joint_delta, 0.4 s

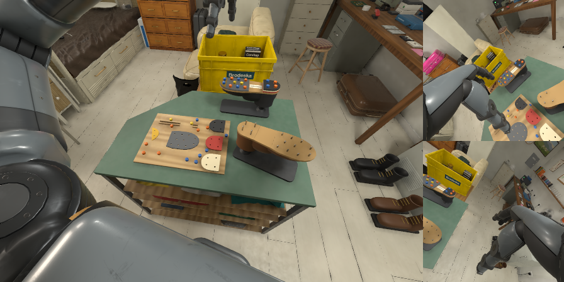R joints 61 91 -13 111 92 -99 38, 505 -335 1282, 0 0 -100, 100 0 0, 96, tips 17 -13 122, 29 106 123, 6 107 125, -18 107 121. L joints 84 75 -42 118 83 -97 61, 542 170 1235, 0 0 -100, -100 0 0, 71, tips 17 13 122, 29 -105 124, 6 -44 79, -13 -40 71. Torso joints 620. Base. Head 21 53. Camera 120 27 1367, 57 22 -79, 36 -93 0

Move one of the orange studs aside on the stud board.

R502499499501500499501500 L453547513544498528509481t500488502i499517500m500501497r500499496 B500500500
